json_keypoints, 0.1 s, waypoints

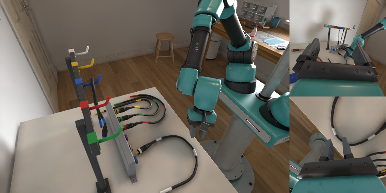R 527 150 111, 17 25 -95, 92 -39 7, 26. L 347 405 339, 85 -46 28, -47 -88 0, 94. Camera 864 480 665, -25 -72 -65, -94 33 1
{"right": {"points": [506.3, 120.3, 224.9, 505.9, 159.1, 109.0, 548.6, 141.0, 112.1]}, "left": {"points": [246.0, 460.2, 306.1, 320.5, 355.2, 339.0, 374.5, 455.6, 339.4]}}

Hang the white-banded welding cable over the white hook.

{"right": {"points": [504.9, 120.3, 224.5, 503.7, 159.8, 108.8, 546.4, 141.9, 111.6]}, "left": {"points": [245.6, 459.8, 307.1, 320.3, 354.9, 339.6, 374.3, 455.3, 339.7]}}
